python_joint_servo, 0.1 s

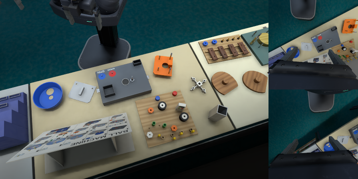R joints -13 10 7 94 -20 83 23, 406 -182 355, 0 0 -100, 0 100 0, 110. L joints -11 17 1 76 -20 91 12, 464 230 391, 0 0 -100, 0 100 0, 110. Torso joints 511. Base. Camera 928 558 913, -40 -11 -91, -25 97 0
right.servo_j([-0.219, 0.181, 0.114, 1.645, -0.353, 1.444, 0.400])
right.gripper.move(0.110)
left.servo_j([-0.187, 0.298, 0.015, 1.333, -0.347, 1.583, 0.211])
left.gripper.move(0.110)
torso.move(0.511)
base.move(0.000, 0.000, 0.000)

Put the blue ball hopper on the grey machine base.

right.servo_j([-0.220, 0.184, 0.114, 1.642, -0.354, 1.446, 0.401])
left.servo_j([-0.186, 0.300, 0.015, 1.330, -0.346, 1.584, 0.208])
base.move(0.001, 0.002, 0.004)
